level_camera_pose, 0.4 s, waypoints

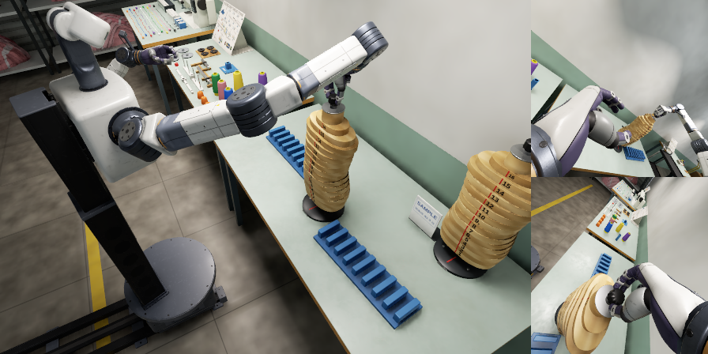R 179 501 864, 0 100 1, -32 -1 95, 28, tips 15 24 125, 24 68 126, 7 68 125, -10 40 66, -22 39 60. L -429 522 1279, 65 -1 -76, -76 8 -65, 44, tips 15 -17 125, 23 -76 126, 6 -77 125, -10 -40 66, -21 -39 59. Base. Camera 998, -4 69 72, 100 6 0
R545625466500600501468499595028t500500500i500500500m500500500r500500500l500500500 L393631570565499424424508435044t500500500i500500500m500500500r500500500l500500500 B500500500

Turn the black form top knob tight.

R545625466500600501468499595011t502524492i499489497m499490496r500500495l501501495 L393631570565499424424508435045l501500499
